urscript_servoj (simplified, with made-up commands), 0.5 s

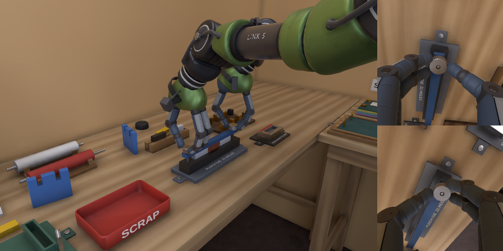R joints -13 3 79 16 -45 154, 525 -96 80, 0 0 -100, -86 -52 0, 19, tips 0 -18 145, 12 17 147, -12 20 147. L joints -20 4 79 -22 -47 -146, 525 88 81, 0 1 -100, 100 7 0, 21, tips 0 18 145, 12 -19 147, -12 -21 146. Torso joints 816. Base. Camera 121 535 368, 62 -69 -37, -75 -67 0
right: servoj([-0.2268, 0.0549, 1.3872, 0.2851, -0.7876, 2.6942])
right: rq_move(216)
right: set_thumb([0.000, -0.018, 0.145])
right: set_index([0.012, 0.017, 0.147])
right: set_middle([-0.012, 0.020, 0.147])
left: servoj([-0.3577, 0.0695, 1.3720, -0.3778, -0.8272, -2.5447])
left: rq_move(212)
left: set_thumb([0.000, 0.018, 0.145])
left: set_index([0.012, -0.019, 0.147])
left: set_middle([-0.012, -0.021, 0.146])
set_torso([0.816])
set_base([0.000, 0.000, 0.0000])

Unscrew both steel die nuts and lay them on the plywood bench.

right: servoj([-0.1256, 0.1838, 1.2256, 0.7095, -1.2963, 1.6428])
right: rq_move(250)
right: set_thumb([0.000, -0.010, 0.142])
right: set_index([0.012, 0.009, 0.144])
right: set_middle([-0.012, 0.011, 0.144])
left: servoj([-0.4429, 0.2292, 1.1688, -0.7048, -1.4046, -1.5016])
left: rq_move(250)
left: set_thumb([0.000, 0.009, 0.142])
left: set_index([0.012, -0.012, 0.145])
left: set_middle([-0.012, -0.015, 0.145])
set_base([0.000, 0.000, 0.0002])
